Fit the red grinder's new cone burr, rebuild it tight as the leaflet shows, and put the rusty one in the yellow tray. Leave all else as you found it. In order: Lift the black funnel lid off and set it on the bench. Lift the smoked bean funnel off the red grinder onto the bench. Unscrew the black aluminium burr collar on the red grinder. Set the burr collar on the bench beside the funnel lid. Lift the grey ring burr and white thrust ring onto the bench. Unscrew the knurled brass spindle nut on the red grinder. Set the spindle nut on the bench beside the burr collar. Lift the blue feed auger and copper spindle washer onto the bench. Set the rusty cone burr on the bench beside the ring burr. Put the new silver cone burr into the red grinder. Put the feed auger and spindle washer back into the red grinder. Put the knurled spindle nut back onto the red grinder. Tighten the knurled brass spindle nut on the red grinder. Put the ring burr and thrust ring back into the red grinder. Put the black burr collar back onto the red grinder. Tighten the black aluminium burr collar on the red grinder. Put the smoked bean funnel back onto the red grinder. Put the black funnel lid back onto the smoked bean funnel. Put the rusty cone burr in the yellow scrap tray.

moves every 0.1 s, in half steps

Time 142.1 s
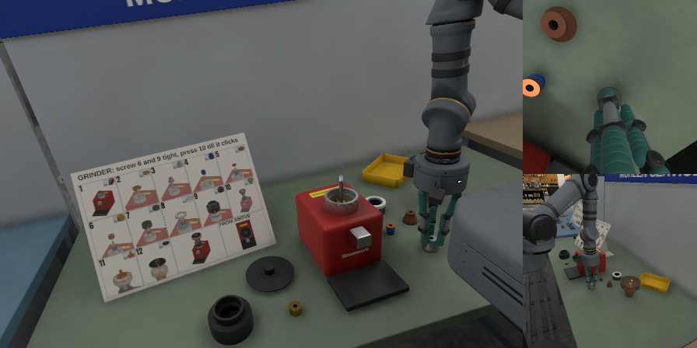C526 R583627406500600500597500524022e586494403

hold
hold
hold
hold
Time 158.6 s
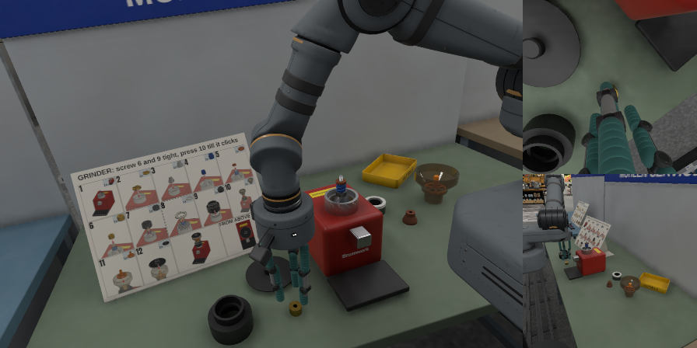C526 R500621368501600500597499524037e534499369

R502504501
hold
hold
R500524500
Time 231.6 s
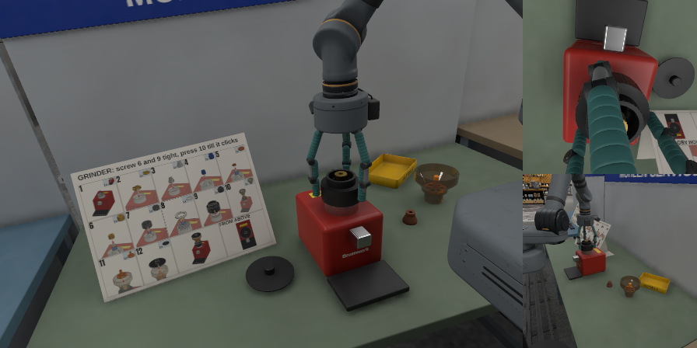C526 R531588405499600500459499409092e569472387

R498502501500468500500
R494504500500420500500
R494504500500390500500
R498502501500382500500
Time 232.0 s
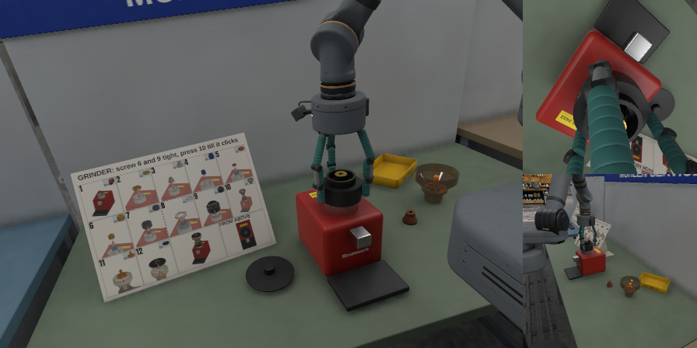C526 R530588405500600499519500402092e568472387

R500500500500382500500
R500500500500382500500
R500500500500382500500
R500500500500384500500
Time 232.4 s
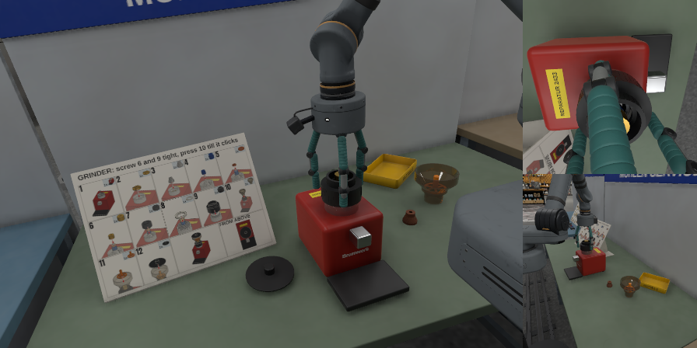C526 R530588405500600500589500454092e568473387

R500500500501382498500
R500500500501382498500
R500500500500382500500
R500500500500382500500
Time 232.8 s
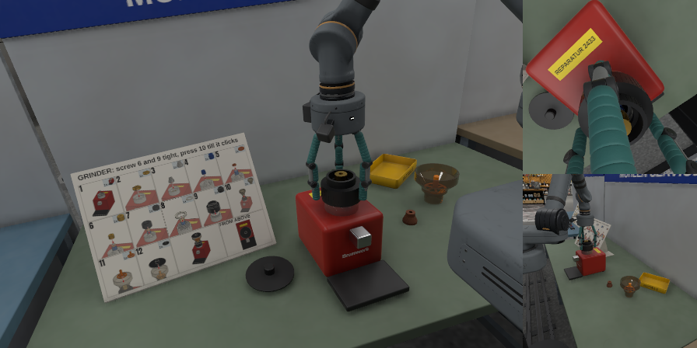C526 R530588405500600500591500540092e568472387

R502500501501382498500
R500500500501382498500
R500500500499382498500
R500500500499382498500
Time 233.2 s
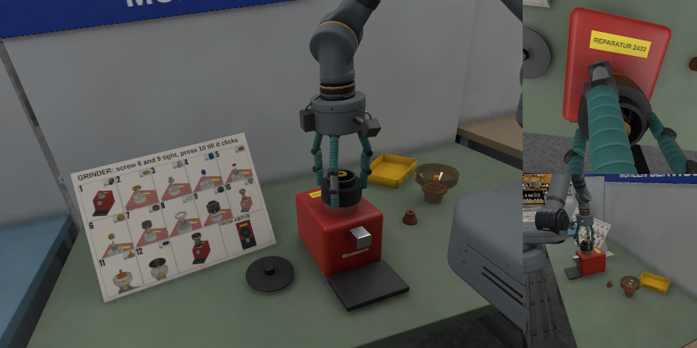C526 R530588405500600501536499593092e568472387

R499500502500382500500
R500500500500382500500e509502498
R502500501501382498500
R500500500501382498500
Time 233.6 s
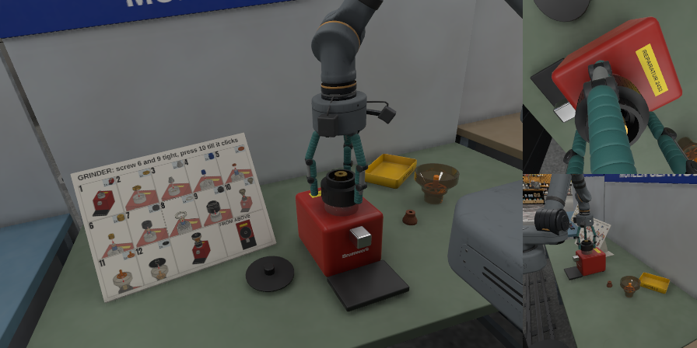C526 R531588405499600502440498580092e569473386

R498500499501382498500
R500500500501382498482
R500500500500414500500
R500500500500462500500
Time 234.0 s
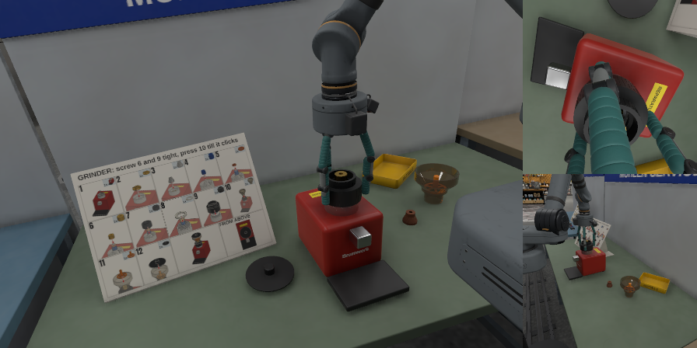C526 R531588405499600501402499521087e569472386

R499500502
hold
R493502502500500500500
hold
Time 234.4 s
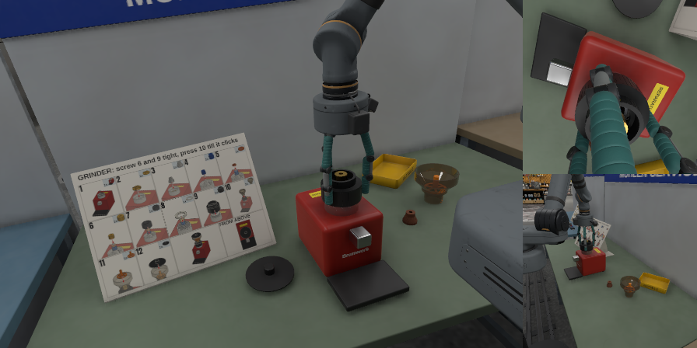C526 R531588405499600501402499519082e569472387

hold
hold
R493502502500532500500
R493502502499580502500
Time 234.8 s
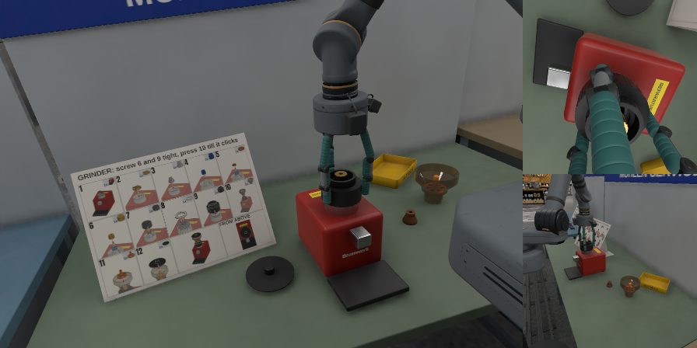C526 R531588405499600501404499528082e569472387

R493502502499610502500
R493502502501618502500
R493502502501620502500
R493502502501622502500e502508501
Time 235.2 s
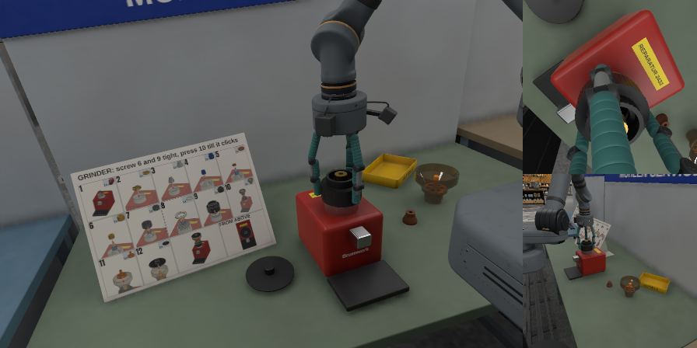C526 R531588405501600501468500595082e568472387

R493502502501620502500
R493502502501620502500
R493502502501620502500
R493502502503622503500
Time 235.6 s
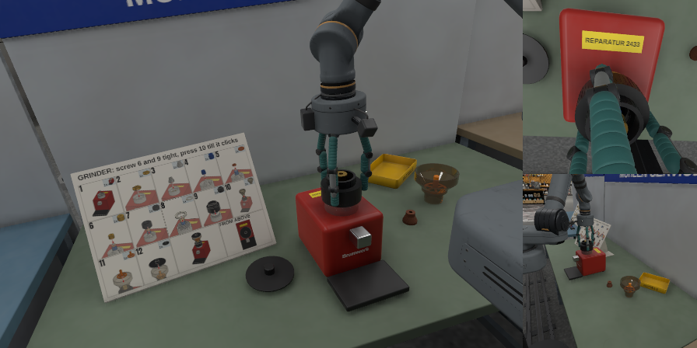C526 R531588405501600500555500584082e568473387

R493502502503620503500
R493502502504618501500
R493502502504620501500
R493502502504620501500
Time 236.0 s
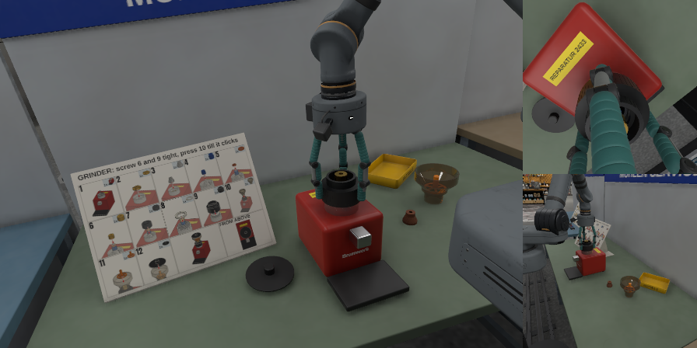C526 R531588405501600499600500510082e568473388

R493502502504620501500
R493502502504620501500
R493502502502620501500
R493502502502620501500
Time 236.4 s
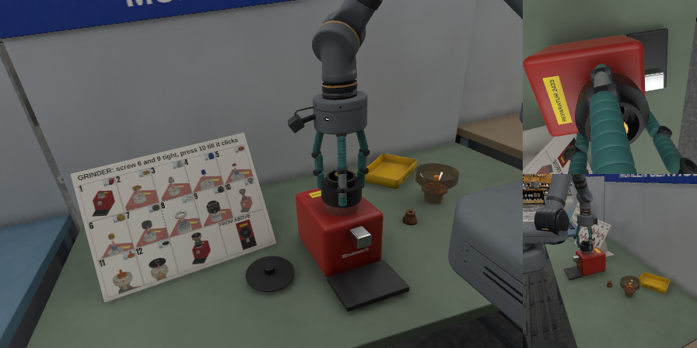C526 R531588405499600498569499428082e569473388

R493502502502622501500
R493502502502620501500
R493502502502620501500
R493502502502620501500
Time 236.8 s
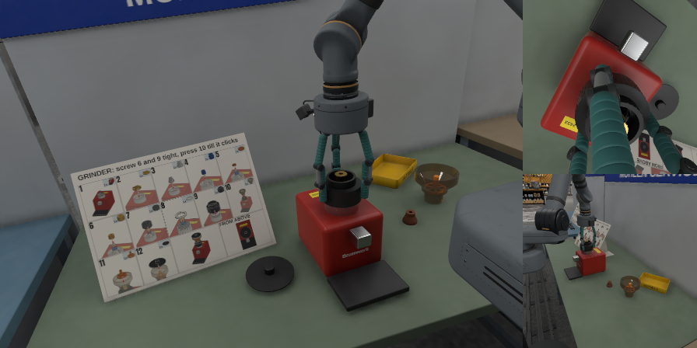C526 R531589405499600499487499401082e569472387

R493500502502590501500
R493500502502540501500e501506498
hold
hold
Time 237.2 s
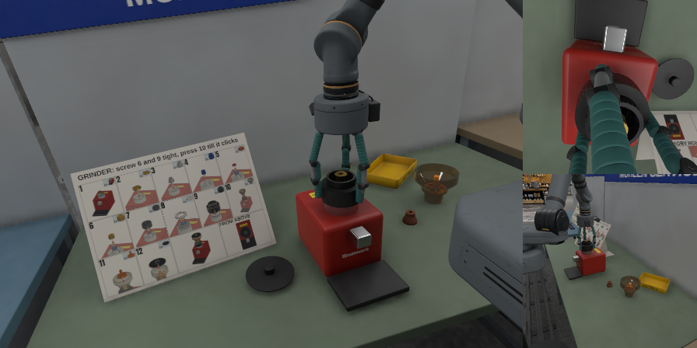C526 R531589405499600499460499409082e569472387

R498500499500500500500
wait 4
R500500500
hold
hold
hold
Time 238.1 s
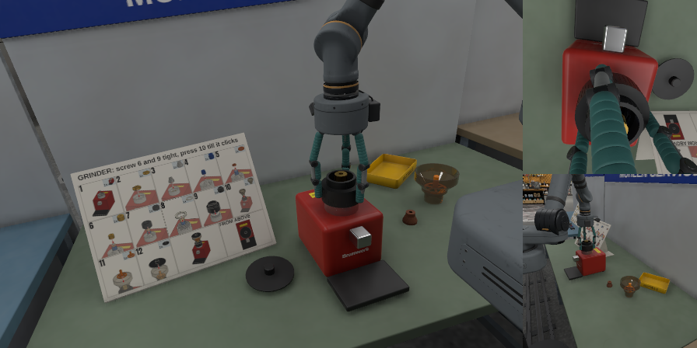C526 R531589405499600499460499408082e569472387

R500500500500500500510
R500500500500500500509
hold
hold
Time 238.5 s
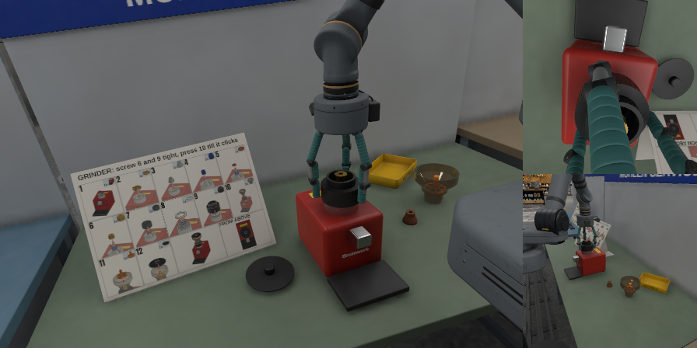C526 R531589405499600499460499408091e569472387

R500500500500486500500
R496500501502442499500
R493500502502402499500
R496502501501384498500
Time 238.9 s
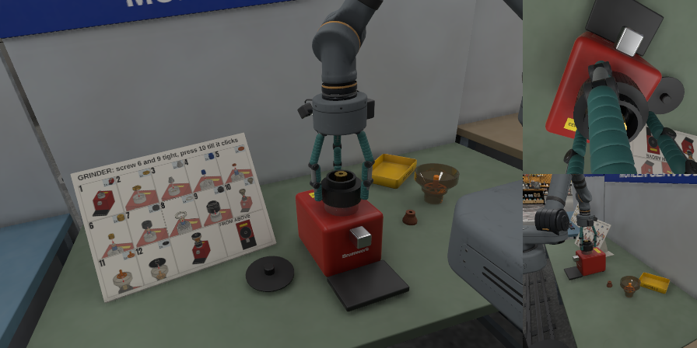C526 R530588405499600500498500400091e569472387

R500502500498380499500
R500500500498380499500
R500498500500382500500
R500500500500382500500
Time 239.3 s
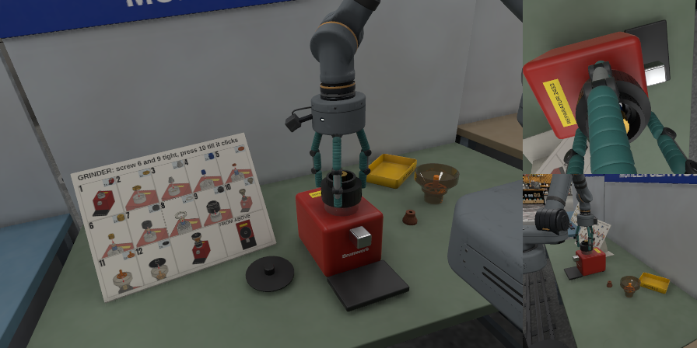C526 R530589405500600499578500437091e568473387

R500500500501382498500
R500500500501382498500
R500500500500382500500
R500500500500382500500
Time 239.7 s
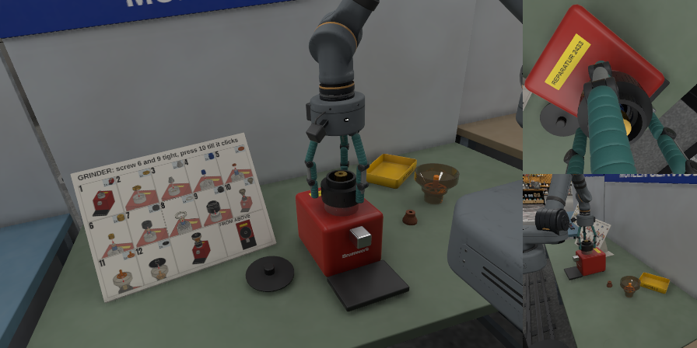C526 R530589405500600500598500522091e568473387

R499500502501382498500
R500500500501382498500
R500500500499382498500
R500500500498382499500
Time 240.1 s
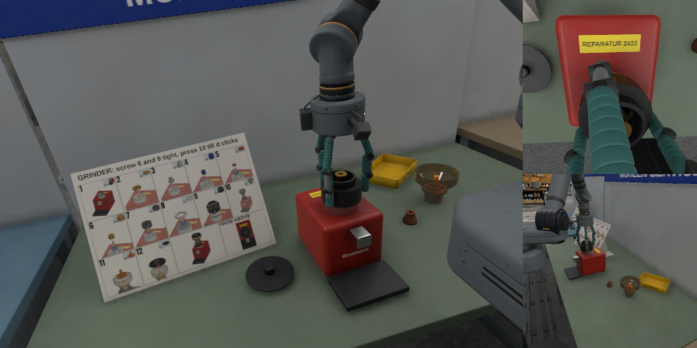C526 R530589405501600501544499590091e568472387

R500500500500384500500
R501500502501382498500
R500500500501382498500e509506498
R498502499501382498500
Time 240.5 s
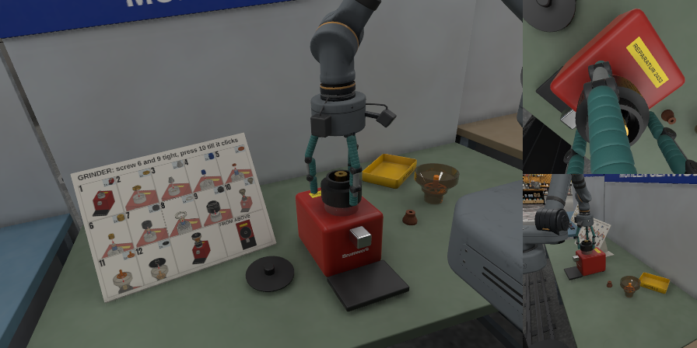C526 R530589405500600501458499591091e569473387

R502500501500380500500
R500500500498382499500
R500500500501398498483
R500500500501442498500
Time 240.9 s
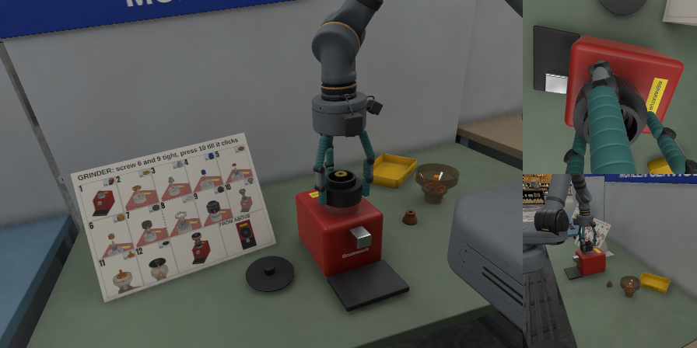C526 R530589405499600501404499527091e569473387

R500500500500482500500
hold
hold
hold
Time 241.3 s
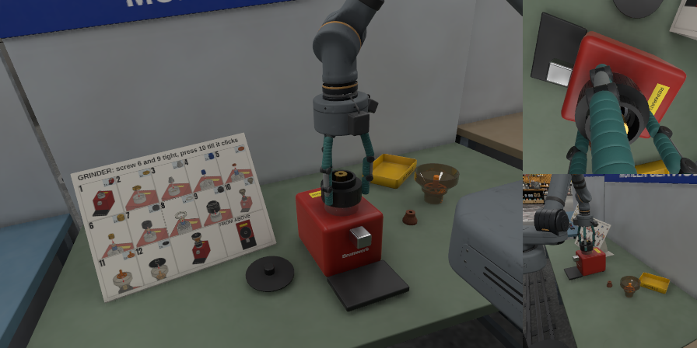C526 R531589405500600501402499519083e569473387

hold
hold
R493500502502516501500
R493500502501560502500
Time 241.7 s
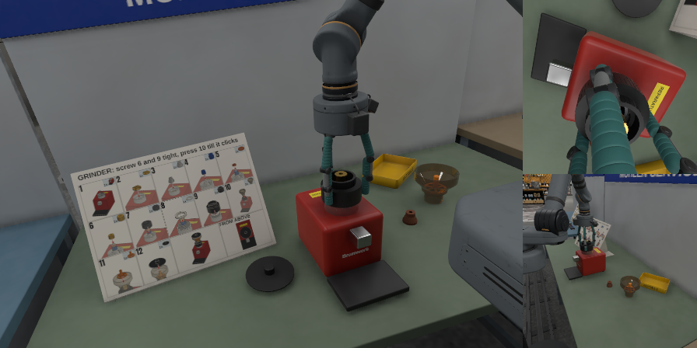C526 R531589405500600501403499524082e569473387

R493502502501600502500
R493502502501616502500
R493502502501620502500
R493500502501620502500
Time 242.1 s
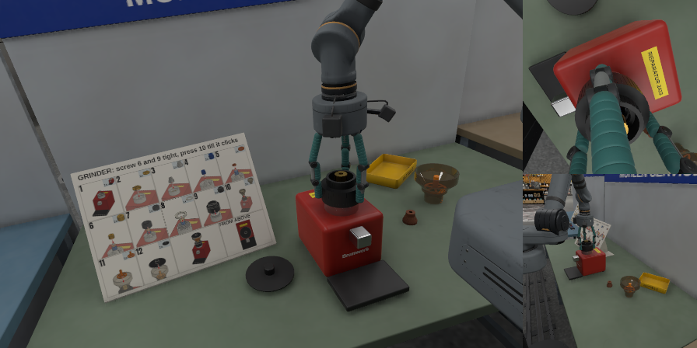C526 R531589405501600501450500587082e568473387

R493500502501620502500
R493500502501620502500
R493500502503620503500
R493500502504620501500
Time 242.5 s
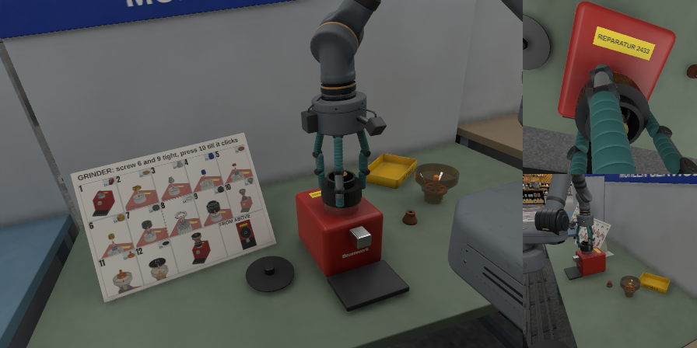C526 R531589405501600500537500593082e568473387

R493500502504620501500
R493500502504622501500
R493500502504620501500e503502497
R493500502502620501500
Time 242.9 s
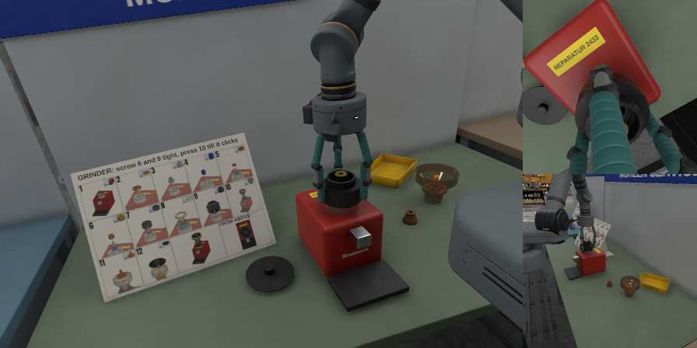C526 R531589405501600499596500529082e568473387

R493500502502620501500
R493500502502622501500
R493500502502622501500
R493500502502620501500
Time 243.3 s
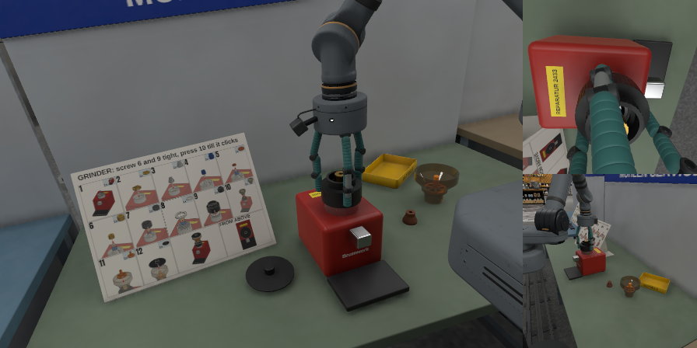C526 R531589405500600499582499443082e568473388

R493500502502620501500
R493500502502620501500
R493500502502622501500
R493500502502622501500
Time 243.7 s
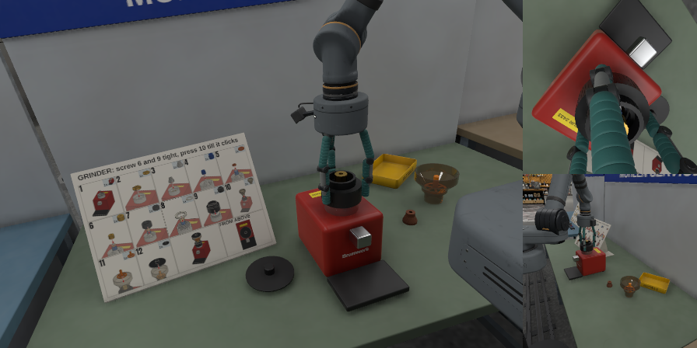C526 R531589405499600499519499402082e568472387

R493500502502606501500e499502498
R493500502502560501500
hold
R493500502500504500490
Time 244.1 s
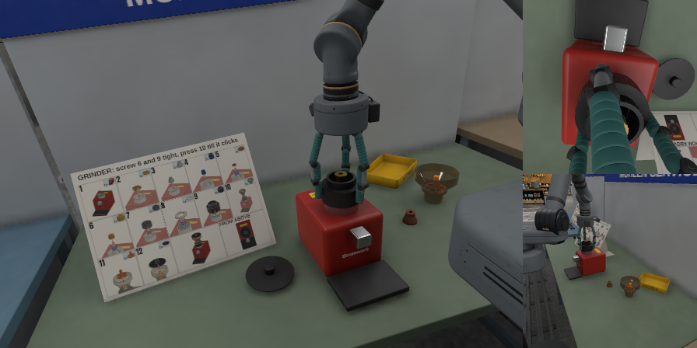C526 R531589405499600500460499408082e569472387

hold
hold
hold
hold
R498500499
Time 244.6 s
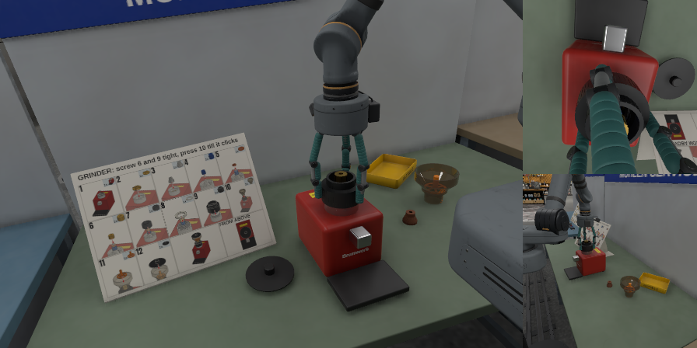C526 R531589405499600500459499409082e569472387

hold
hold
hold
R498500499500500500510
R498500499500500500509
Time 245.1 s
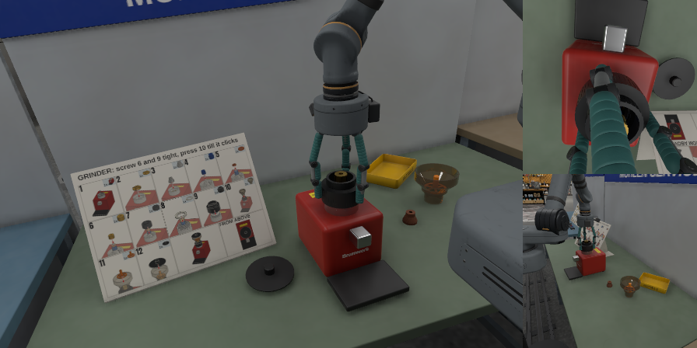C526 R531589405499600500459499409084e569472387

hold
hold
R501500502500492500500
R499500502500450500500
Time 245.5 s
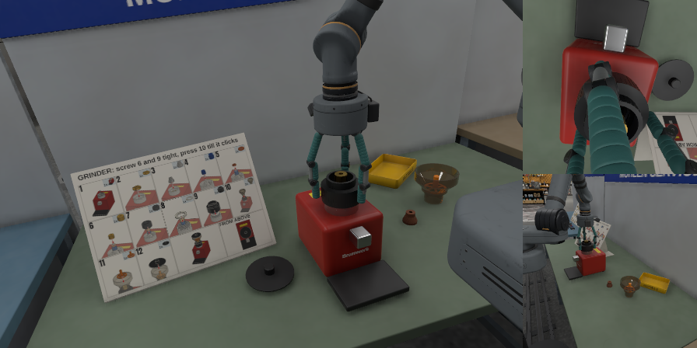C526 R531589405499600500466499406091e569472387

R496500501501406498500
R496500501501386498500
R498500499500380500500
R500500500500382500500
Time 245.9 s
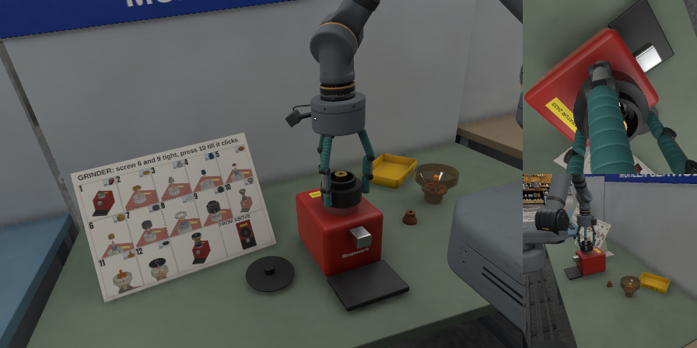C526 R530589405500600499549500413091e568473387

R501500502500382500500
R500502500500382500500
R500502500500382500500
R500500500501382498500
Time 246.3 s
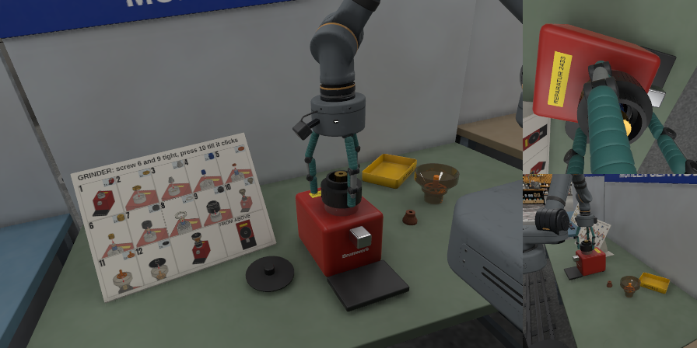C526 R530589405500600500599500483091e568473387

R500498500501382498500
R500500500501380498500
R502500501499382498500
R502500501499382498500
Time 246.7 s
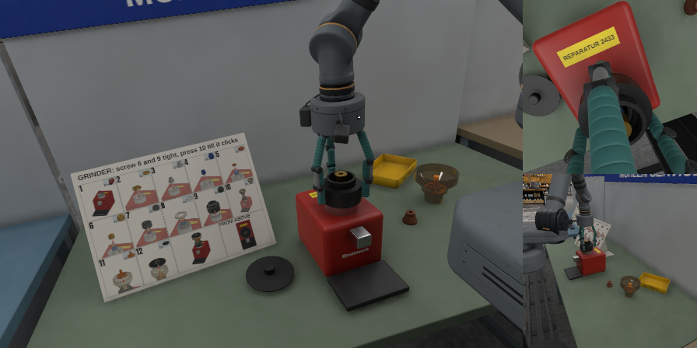C526 R530589405501600501575499567091e567473387

R500500500500382500500
R498500499500382500500
R500500500501382498500
R499500502501380498500
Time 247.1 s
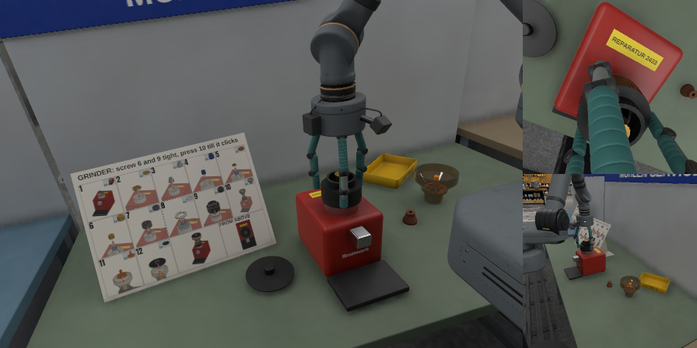C526 R530589405500600502494498600091e568472387

R500500500501382498500
R500500500501384498500e504504499
R500500500499380498500
R500500500499382498500
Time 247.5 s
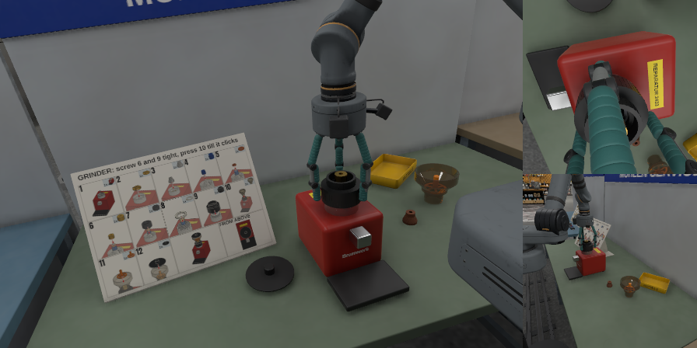C526 R530589405500600502425499567091e568473387

R498500499500390500483
R500500500500432500500
R499500502500476500500
hold
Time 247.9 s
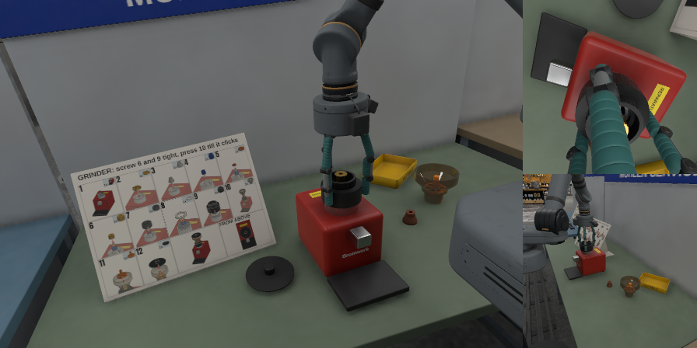C526 R531589405500600501402499519083e569473387

hold
hold
hold
hold
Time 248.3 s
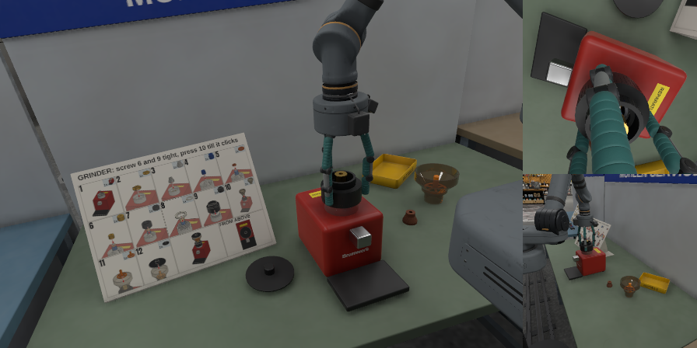C526 R531589405500600501402500519082e569473387

R493502502501508502500
R493502502501550502500
R493502502501596502490
R493502502501618502500
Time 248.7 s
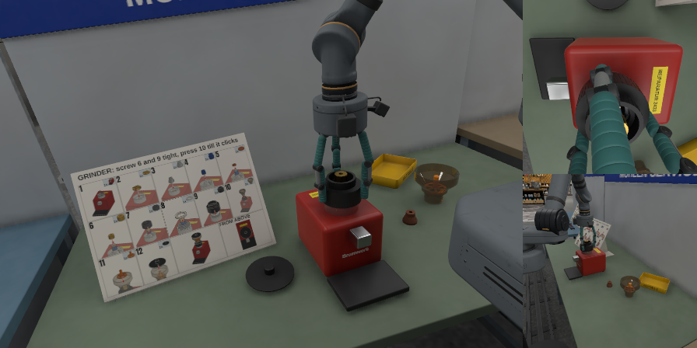C526 R531589405500600501421500562082e568473387

R493502502501620502500
R493502502501620502500
R493502502503618503500e503502497
R493502502503620503500
